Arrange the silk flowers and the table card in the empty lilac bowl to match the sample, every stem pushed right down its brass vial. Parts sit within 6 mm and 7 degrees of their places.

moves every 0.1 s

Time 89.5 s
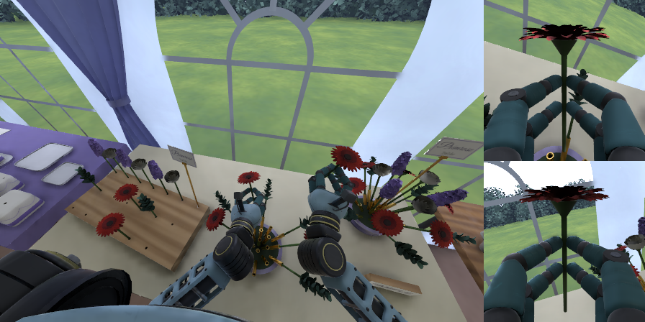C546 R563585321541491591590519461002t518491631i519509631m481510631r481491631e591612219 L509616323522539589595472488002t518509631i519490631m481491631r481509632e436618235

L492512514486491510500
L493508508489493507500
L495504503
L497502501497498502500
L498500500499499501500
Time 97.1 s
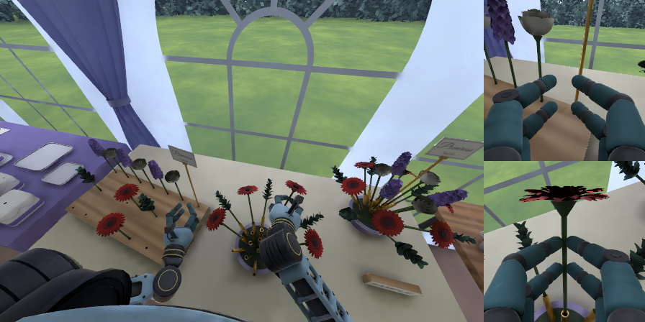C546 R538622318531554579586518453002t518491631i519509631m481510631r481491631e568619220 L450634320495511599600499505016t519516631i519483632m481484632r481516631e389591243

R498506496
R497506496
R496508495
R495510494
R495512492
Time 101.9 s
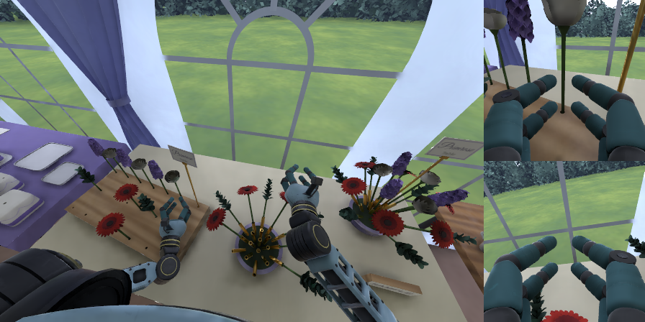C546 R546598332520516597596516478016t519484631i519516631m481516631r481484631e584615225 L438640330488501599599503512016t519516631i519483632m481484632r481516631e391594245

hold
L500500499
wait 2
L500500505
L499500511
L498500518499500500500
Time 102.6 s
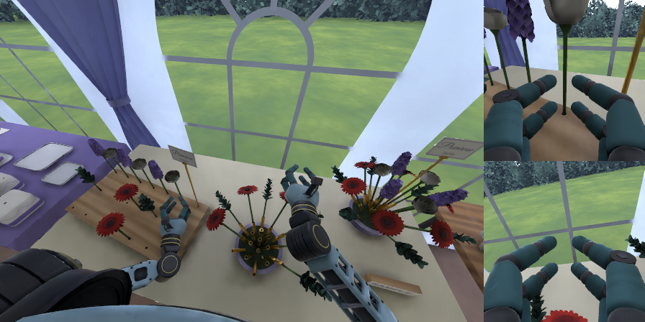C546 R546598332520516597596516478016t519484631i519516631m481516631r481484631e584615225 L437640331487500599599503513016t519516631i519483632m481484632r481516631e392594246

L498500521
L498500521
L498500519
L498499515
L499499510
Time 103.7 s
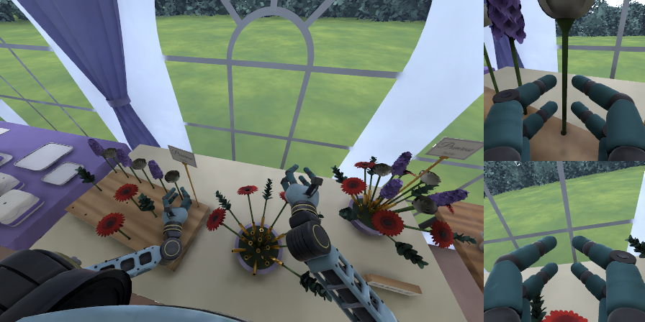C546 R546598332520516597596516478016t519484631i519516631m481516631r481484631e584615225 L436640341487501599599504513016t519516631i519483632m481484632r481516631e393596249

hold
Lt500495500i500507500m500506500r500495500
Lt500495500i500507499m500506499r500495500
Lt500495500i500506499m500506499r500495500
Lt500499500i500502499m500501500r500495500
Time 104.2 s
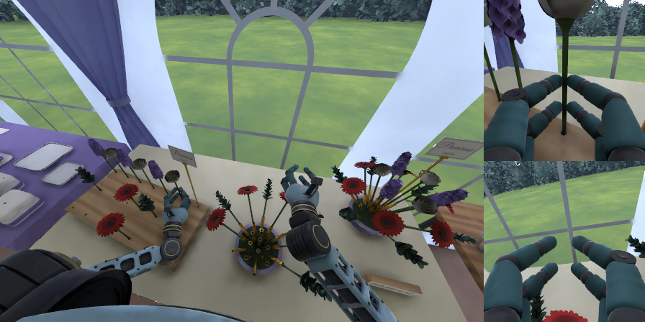C546 R546598332520516597596516478016t519484631i519516631m481516631r481484631e584615225 L436640341487502599599503513003t519510632i519491632m481491632r481510632e393596249

Lt500496498i500506497m500505498r500496498
Li500508497m500506497r500495497
hold
Li500507497
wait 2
R507497496501501499500 L501495499e497496504
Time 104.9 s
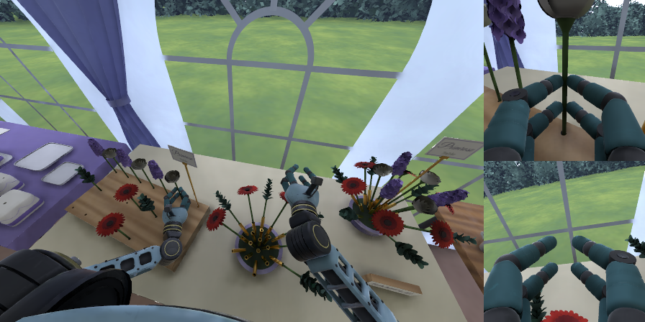C546 R546598332520516597596516478016t519484631i519516631m481516631r481484631e584615225 L436640341487501599599504513002t519509631i519491632m481491631r481510631e393596249

R513494492502501498500 L501490499
R517493490502501497500 L501482499
R517493489502501497500 L501475499
R513494492 L501471498
L501471499
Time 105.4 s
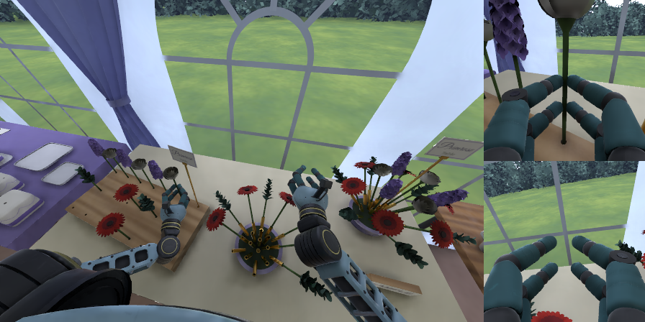C546 R551596329521513597596514477016t519484631i519516631m481516631r481484631e588613222 L436634341487502599599503513002t519510631i519492631m481491631r481510631e390592250

L501472499
L501476498
L501479490502502499500
L503485479504505498500
L506489463505507497500
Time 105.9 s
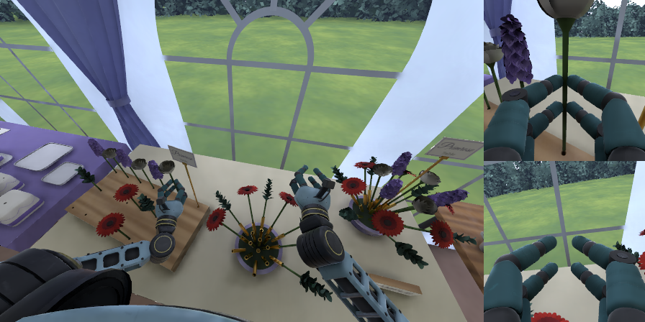C546 R552595328522513597596513477016t519484631i519516631m481516631r481484631e589613221 L437625340488501599599503512002t519510631i519492631m481491631r481510631e386586251

L509493450505509497500
L513495441505510498500
L517496437504511499500
L520496436503511500500
L523496436502512500500
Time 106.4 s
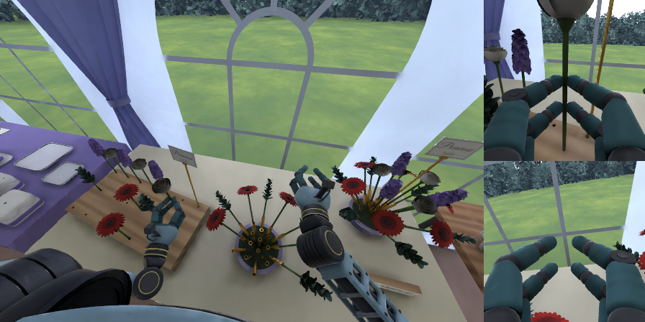C546 R552595328522513597596513477016t519484631i519516631m481516631r481484631e589613222 L442623317502496600600500498002t519510631i519492631m481491631r481510631e382579247

L524496438502513500500
L524496441502514500500
L521498452501512499500
L516499465501509499500
L510499479501506500500
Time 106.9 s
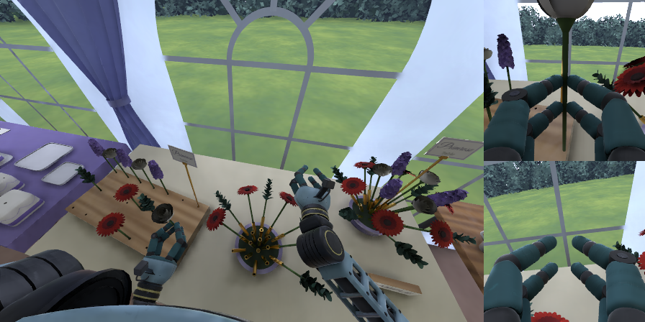C546 R552595329522513597596513477016t519484631i519516631m481516631r481484631e589613222 L451622296518494598598499482002t519510631i519492631m481491631r481510631e381577243

L505500489
hold
L501500498500501500500
hold
hold
hold
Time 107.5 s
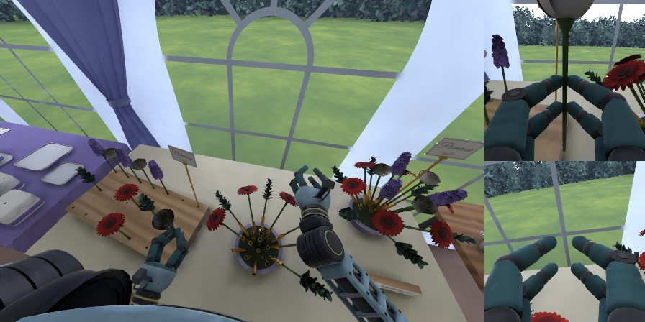C546 R552595329522513597596513477016t519484631i519516631m481516631r481484631e589613222 L452622294521494598598500479002t519510631i519492631m481491631r481510631e381577242

B497505501
B493512503
B488521505
B483530506
R496499498 B479538508
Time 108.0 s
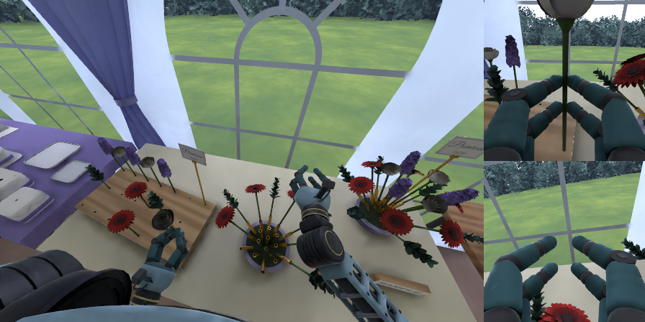C546 R552595328521513597596514477016t519484631i519516631m481516631r481484631e588613221 L451621293521494598598500479002t519510631i519492631m481491631r481510631e380577242

B475544510
B472550511
B469555512
B467558513
B466559513
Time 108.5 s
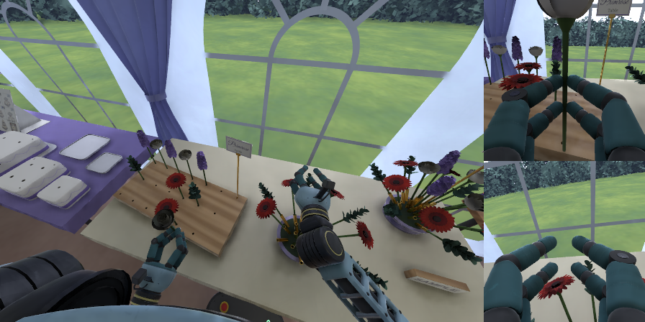C546 R552595328521513597596513477016t519484631i519516631m481516631r481484631e589613221 L452622294521494598598500479002t519510631i519492631m481491631r481510631e381577242

B465560513
B466560513
B467558513
B469554512
B471550511
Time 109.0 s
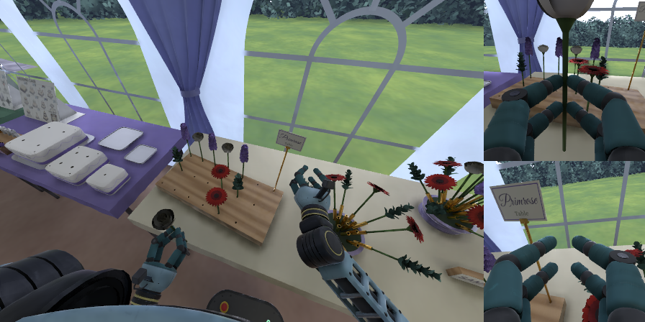C546 R552595328522513597596513477016t519484631i519516631m481516631r481484631e590613222 L452622294521494598598499479002t519510631i519492631m481491631r481510631e382577242

B475544510
B479537509
B483530507
B487522504
B493513502
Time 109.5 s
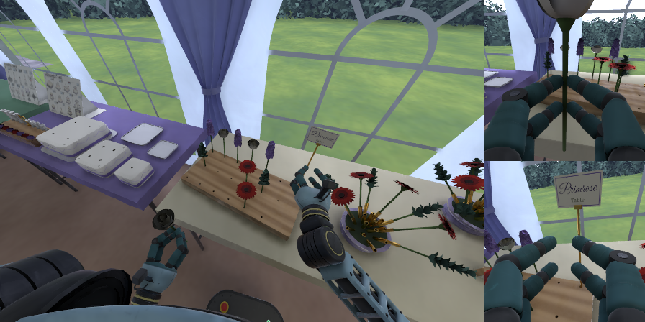C545 R553595328522513597596513477016t519484631i519516631m481516631r481484631e590613222 L453622294521494597598499478002t519510631i519492631m481491631r481510631e383577242

B498506501
B501507502
Lt500495498i500505498m500504499 B502515503
B504525505
B505535507
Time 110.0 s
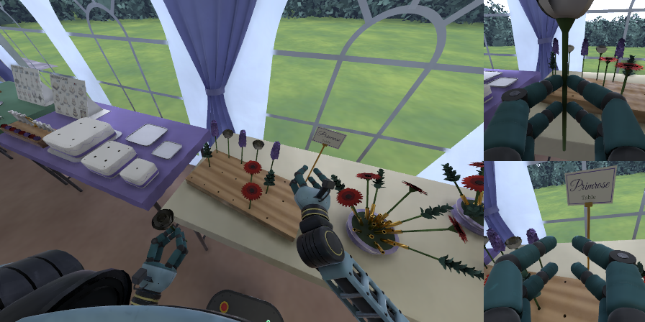C545 R552596329521513597596514477016t519484631i519516631m481516631r481484631e587613222 L451621294521494598598500479002t519509631i519491631m481491631r481510631e379577243

B506544509
B506551511
L499500500 B507556512
B508560512
B508563513
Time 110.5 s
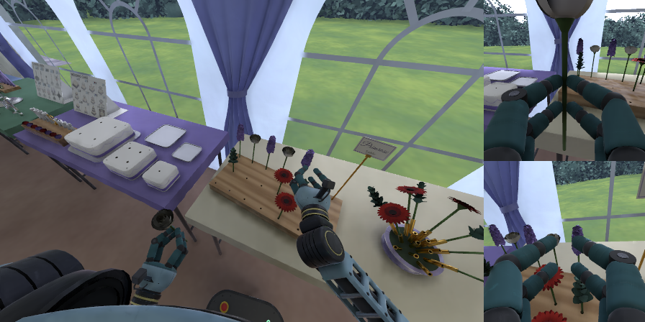C545 R552595328521513597596513477016t519484631i519516631m481516631r481484631e589613222 L452622294521494598598500479002t519509631i519491632m481491631r481510631e381577242

B508564513
B508563513
B508560512
B507556512
B506550511
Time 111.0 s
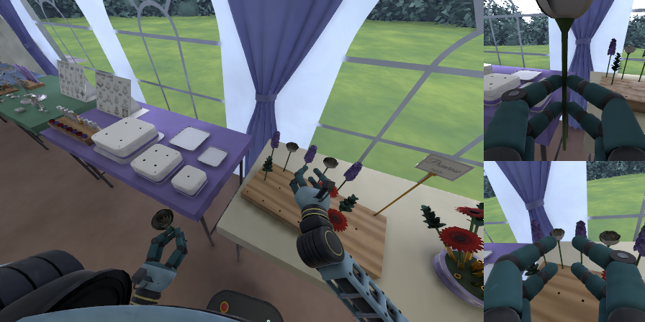C546 R552595328522513597596513477016t519484631i519516631m481516631r481484631e590613221 L452622294521494598598499478002t519509631i519491632m481491631r481510631e382576242

B506543509
B505535507
B504526505
B502517503
hold
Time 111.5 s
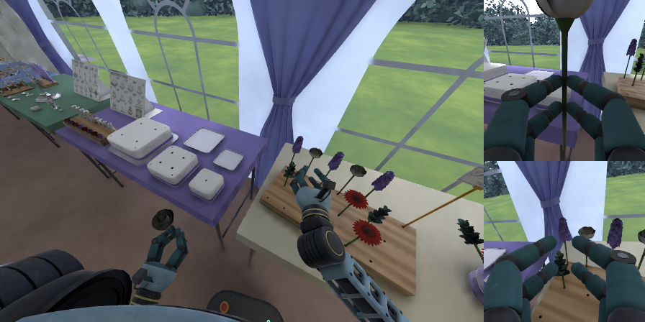C546 R553595328522513597596513477016t519484631i519516631m481516631r481484631e590613221 L453622294521494597598499478002t519509631i519491632m481491631r481510631e383577242

hold
hold
hold
hold
hold
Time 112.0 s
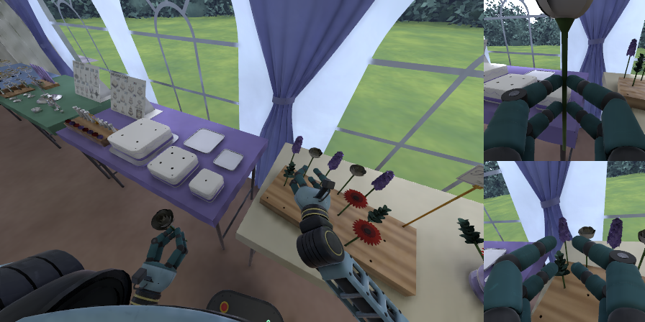C546 R552595328522513597596513477016t519484631i519516631m481516631r481484631e589613222 L452622294521494598598500479002t519509631i519491632m481491631r481510631e381577242

hold
Li500506498m500505498
hold
hold
hold
